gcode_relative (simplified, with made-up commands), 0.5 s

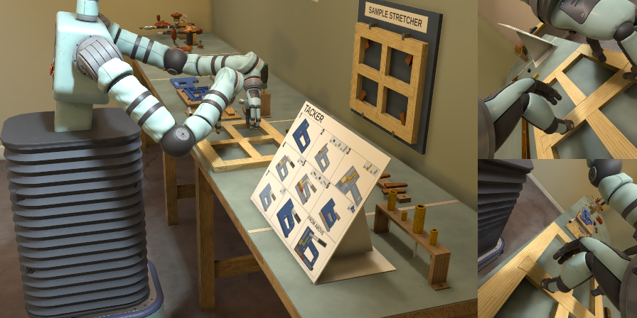R 428 -109 73, -3 0 -100, -2 100 0, 42, tips 13 12 104, 18 66 105, 3 67 105. L 548 -107 74, -11 0 -99, -1 100 0, 43, tips 13 -12 104, 18 -67 105, 4 -67 105. Base. Camera -15 -1864 693, 26 89 -37, 96 -28 0

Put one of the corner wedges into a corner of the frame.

T1 G91 G1 X1.4 Y-41.5 Z59.9 A0.1 B-0.2 C-7.7 S41.6
T2 G91 G1 X17.7 Y55.5 Z32.6 A-0.6 B-1.5 C-0.4 S42.5
